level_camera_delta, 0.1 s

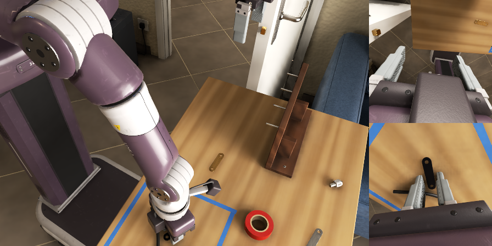R -22 687 287, 0 100 1, 56 1 -83, 25. L 157 432 686, 0 100 0, -53 0 -85, 94. Base. Camera 702, 0 75 66, 100 -1 0

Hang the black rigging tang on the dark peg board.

R500504500500500500500 L500500500 B500500500
